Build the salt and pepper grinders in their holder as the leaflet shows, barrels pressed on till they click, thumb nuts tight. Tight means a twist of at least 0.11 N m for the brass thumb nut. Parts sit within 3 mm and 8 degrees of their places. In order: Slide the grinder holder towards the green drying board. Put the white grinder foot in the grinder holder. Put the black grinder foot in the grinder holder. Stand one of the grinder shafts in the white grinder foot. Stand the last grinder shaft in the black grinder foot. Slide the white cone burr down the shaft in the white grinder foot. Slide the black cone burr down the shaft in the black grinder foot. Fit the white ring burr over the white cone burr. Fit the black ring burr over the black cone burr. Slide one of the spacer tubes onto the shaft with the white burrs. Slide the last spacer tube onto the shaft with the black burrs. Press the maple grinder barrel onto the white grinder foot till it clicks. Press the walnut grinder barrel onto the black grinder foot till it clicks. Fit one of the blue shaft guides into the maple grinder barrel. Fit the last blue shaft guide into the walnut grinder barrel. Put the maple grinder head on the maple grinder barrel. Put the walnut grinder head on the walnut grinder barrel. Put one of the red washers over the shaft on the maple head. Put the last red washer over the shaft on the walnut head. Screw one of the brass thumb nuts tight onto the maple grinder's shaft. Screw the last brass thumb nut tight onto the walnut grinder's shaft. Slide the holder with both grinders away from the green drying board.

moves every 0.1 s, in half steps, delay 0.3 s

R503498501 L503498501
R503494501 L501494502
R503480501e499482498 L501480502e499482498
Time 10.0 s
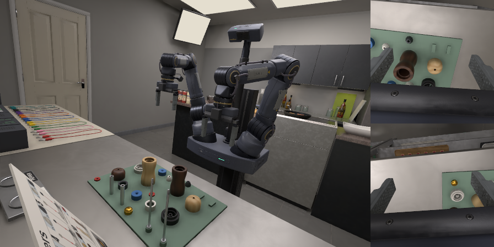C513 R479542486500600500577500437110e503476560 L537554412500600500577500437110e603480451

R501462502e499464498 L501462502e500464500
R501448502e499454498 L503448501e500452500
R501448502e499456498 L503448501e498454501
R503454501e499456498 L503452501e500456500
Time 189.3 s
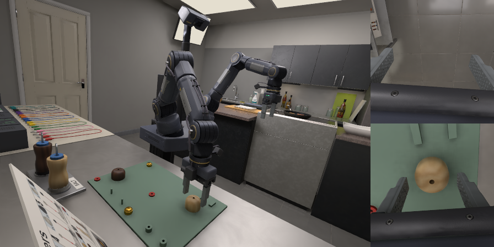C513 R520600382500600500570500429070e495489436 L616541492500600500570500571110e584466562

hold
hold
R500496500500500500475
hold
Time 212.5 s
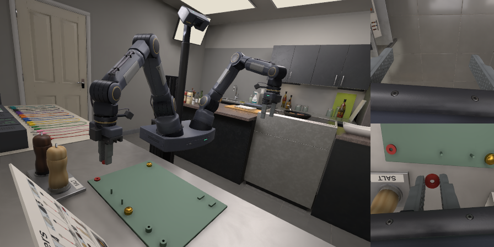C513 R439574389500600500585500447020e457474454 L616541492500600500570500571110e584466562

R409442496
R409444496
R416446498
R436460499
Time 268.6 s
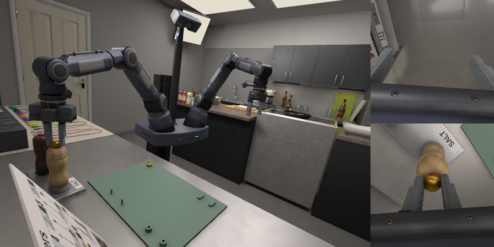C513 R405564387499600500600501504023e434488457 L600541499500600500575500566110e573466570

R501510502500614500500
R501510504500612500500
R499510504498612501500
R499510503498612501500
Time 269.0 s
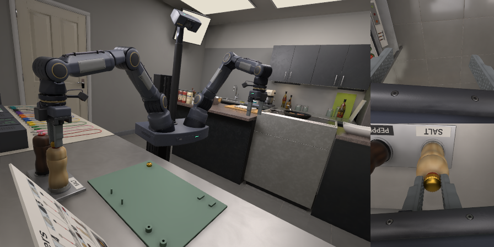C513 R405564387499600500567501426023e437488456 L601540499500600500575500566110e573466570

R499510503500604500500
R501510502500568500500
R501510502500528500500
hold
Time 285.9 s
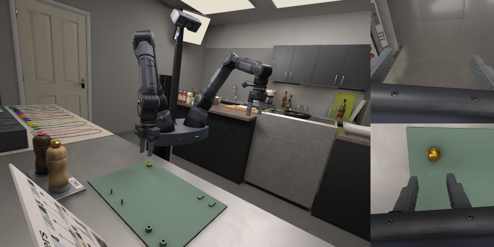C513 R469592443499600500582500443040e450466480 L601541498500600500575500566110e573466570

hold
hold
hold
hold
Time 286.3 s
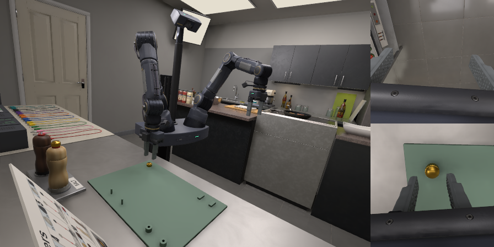C513 R471594445500600500582500443040e452467478 L600540498500600500575500566110e573466570

R498500501
R497500499
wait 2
R501498502
hold
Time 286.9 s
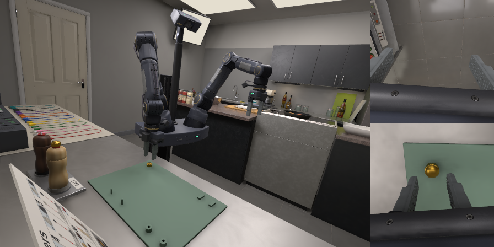C513 R471594445500600500582500443040e452467478 L600540498500600500575500566110e573466570

R499504503
R499516503
R499530504
R499542504
R499540503
R501530502
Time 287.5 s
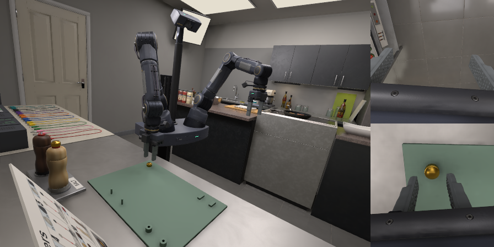C513 R471599445500600500582500443040e454468475 L600540498500600500575500566110e573466570

R501516502
R499506503
hold
hold
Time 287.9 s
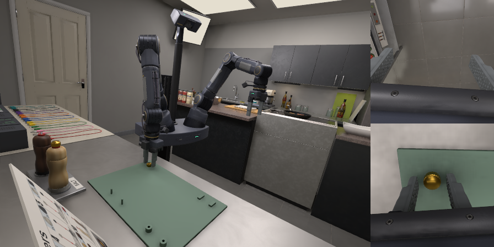C513 R471604445500600500582500443040e457472469 L600541498500600500575500566110e573466570

R501498502502500499476
hold
R500498500500500500500
hold
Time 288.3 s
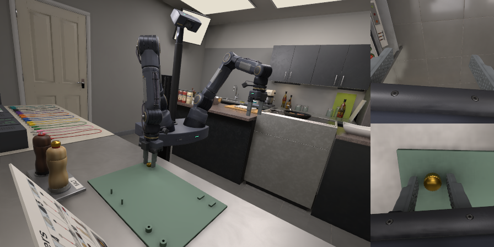C513 R471605445500600500582500443040e457472468 L600540498500600500575500566110e573466570

hold
R499500503
hold
hold
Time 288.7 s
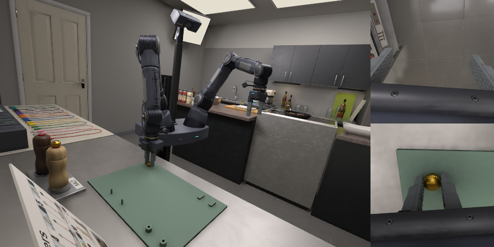C513 R471604445500600500582500443024e457472468 L600540498500600500575500566110e573466570

R496484501500500500490
R487468498500496500500
R457456486500486500500
R425452474500476500500
R407450465500470500500
R403450464500468500500
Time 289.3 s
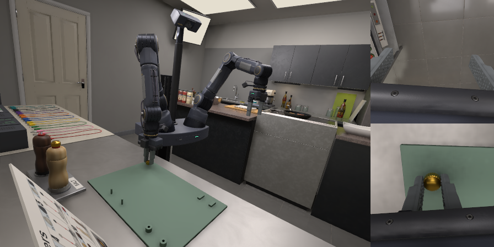C513 R465598443500600500586500448023e452469473 L601541499500600500575500566110e573466570

R403450466500468500500
R405450466500466500500
R403448464498466501500
R400448463498466501500
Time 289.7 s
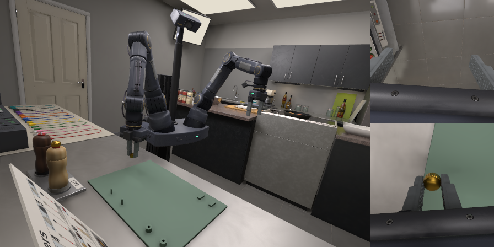C513 R448589436500600500594500466023e443467482 L600540498500600500575500566110e573466570

R401450465501468502500
R401450465501468502500
R401450465500466500500
R405450466498468501500
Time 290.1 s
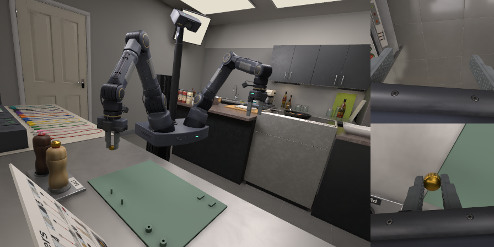C513 R428579428500600500599500489023e440466484 L600540498500600500575500566110e573466570

R403448464498466501500
R405450466500468500500
R403450466500468500500
R403448466499468503500
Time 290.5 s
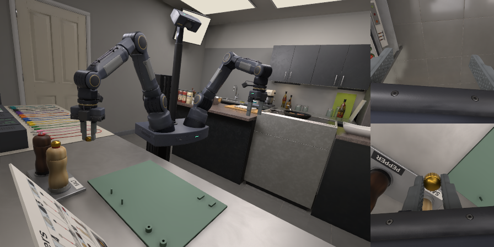C513 R408569421500600500599500512023e437469481 L600540498500600500575500566110e573466570

R403448466499466503500
R410452468500470500500
R430464476500476500500
R452474483498484501500
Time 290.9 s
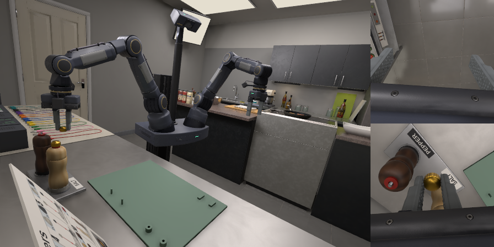C513 R385557412500600500593500538023e432475473 L600540498500600500575500566110e573466570

R476484493
R492492501498498501500
hold
hold
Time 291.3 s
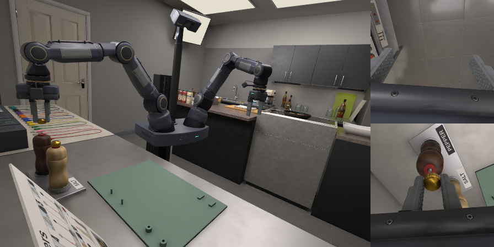C513 R377553408500600500589500547023e426482468 L600540498500600500575500566110e573466570

R500514500501500502500
R502528499
R503540501
R501536502500500500500
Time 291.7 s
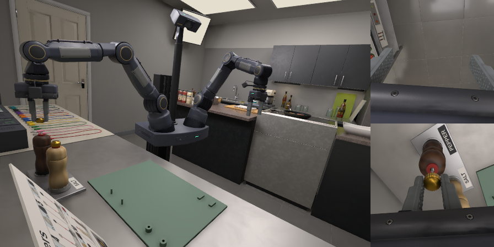C513 R376554408500600500588500547023e426482468 L600540498500600500575500566110e573466570

R499528503
R499518504
R501510504
hold
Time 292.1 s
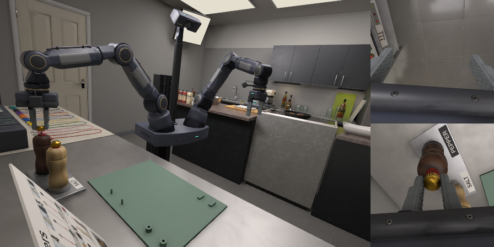C513 R377562408500600500588500547023e426484466 L600540498500600500575500566110e573466570

hold
hold
R501506502
R501510502500508500500
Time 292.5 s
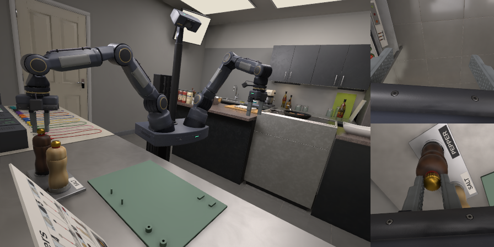C513 R377563408499600500588500547023e426484466 L600540498500600500575500566110e573466570

R501512504500544500500
R501512504500584500500
R501512502500608500500
R501512502500614500500
R501512502500614500500
R499512504500614500500
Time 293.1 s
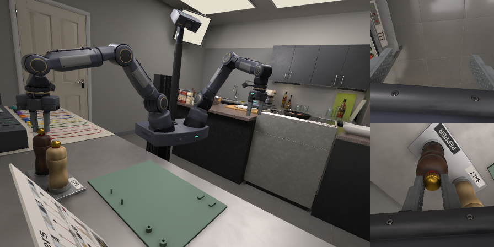C513 R377563408499600500600501510023e427484465 L601541499500600500575500566110e573466570

R499512503500614500500
R499512503500612500500
R501510502500614500500
R501510504498614501500
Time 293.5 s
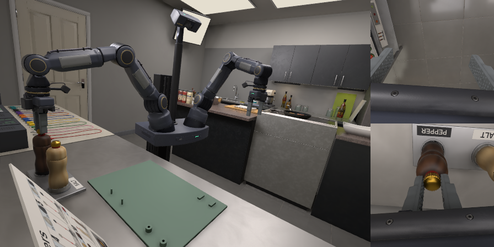C513 R377563408499600500570501429023e429485463 L601541498500600500575500566110e573466570

R501510504498614501500
R501510502500614500500
R499510503499614498500
R499510503500612500500
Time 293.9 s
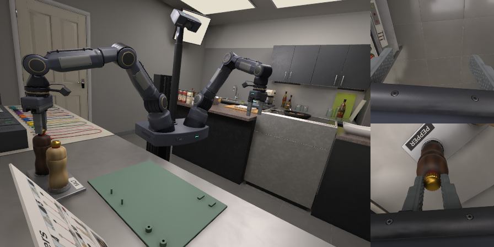C513 R377563408499600500498500400023e432485461 L601541498500600500575500566110e573466570

R501510502500614500500
R501510502500614500500
R501510502498614501500
R501510502498614501500
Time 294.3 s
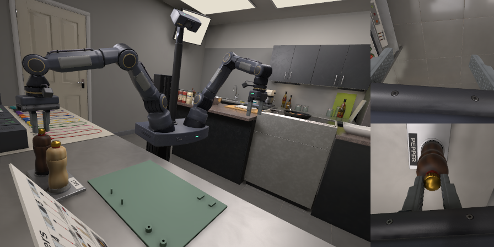C513 R377563408499600500434500425023e435487458 L600540499500600500575500566110e573466570

R501510502500614500500
R501510502500614500500
R501510502500612500500
R501510502500604500500
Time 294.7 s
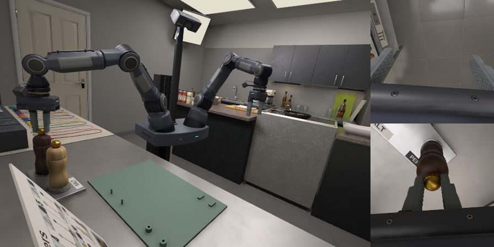C513 R377563408500600500400500505023e437489455 L601541499500600500575500566110e573466570

R501504502500570500500
R501500502500530500514
R501500502500506500509
hold
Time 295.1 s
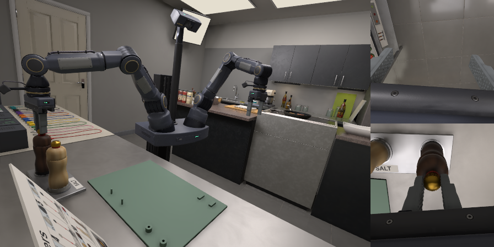C513 R377563408500600500423500564023e439490453 L601541498500600500575500566110e573466570

hold
hold
hold
hold
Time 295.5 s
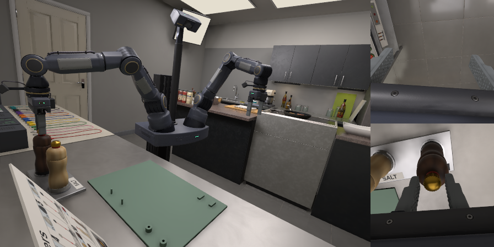C513 R377563408500600500427500569037e440491453 L600540498500600500575500566110e573466570

hold
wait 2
R499496504500494500500
R499496504500456500500
R499498503500412500500
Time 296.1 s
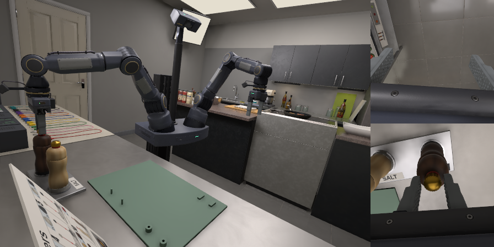C513 R377563408500600500427500569032e440490453 L600540498500600500575500566110e573466570

R501498502500390500500
R501498502500384500500
R501498504500384500500
R499498504500384500500
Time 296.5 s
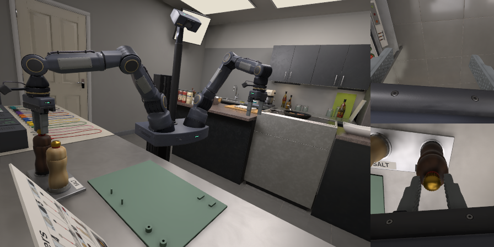C513 R377563408499600500401499515032e438489455 L600540498500600500575500566110e573466570

R499498504500386500500
R501498502501386497500
R501498502502386499500
R499498503500386500500
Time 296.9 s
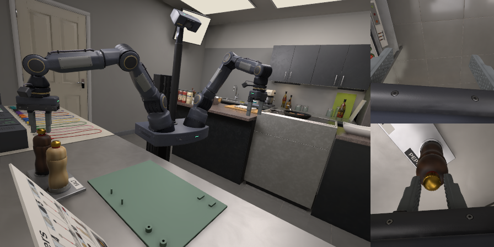C513 R377563408499600500422499437032e435487458 L600540498500600500575500566110e573466570

R501498504499386498500
R499498504499386498500
R501498502500386500500
R501498502500386500500
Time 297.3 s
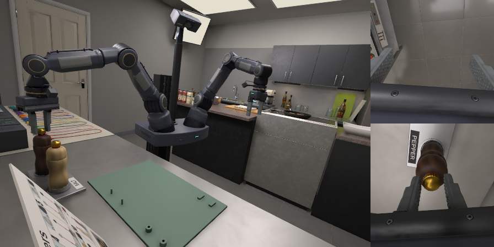C513 R377563408500600500483500401032e432486460 L600540498500600500575500566110e573466570

R501498504500386500500
R499498504500386500500
R499498504500384500500
R501498502500384500500
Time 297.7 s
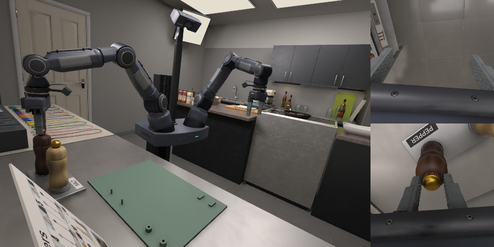C513 R377563408500600500560500420032e429485463 L600540498500600500575500566110e573466570

R501496502500388500500
R501498502502386499500
R499498504502386499500
R499500504500384500500
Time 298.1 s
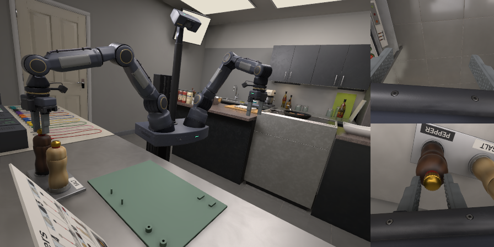C513 R377563408500600500600500499032e427484465 L600540498500600500575500566110e573466570

R501496502500384500500
R501498502500382500500
R501498502500384500500
R499498504500384500500
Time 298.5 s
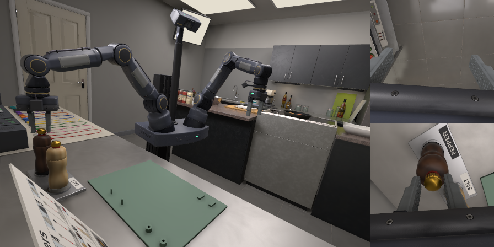C513 R377563408500600501576500565032e424484467 L600540498500600500575500566110e573466570

R499498504500388500500
R501498504499386498500
R501498502499386498500
R499498503500392500500
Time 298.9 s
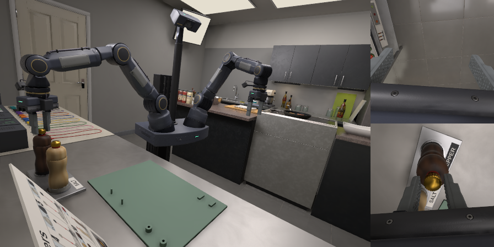C513 R377563408499600500503500600032e422484469 L600540498500600500575500566110e573466570

R499498503500430500500
R501498504500470500500
hold
R501498502500500500483
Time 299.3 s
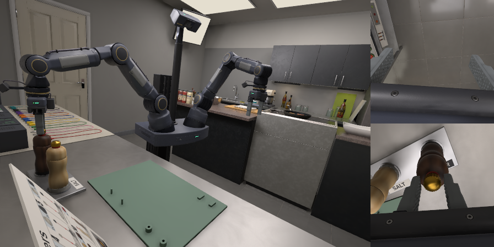C513 R377563408500600500438500579032e420484470 L600540498500600500575500566110e573466570

hold
hold
hold
hold
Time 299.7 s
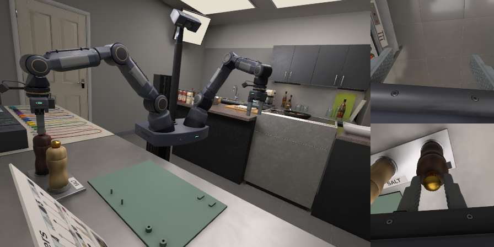C513 R377563408500600501436499577026e420484470 L600540498500600500575500566110e573466570

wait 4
R501498504
R502496506
hold
hold
hold
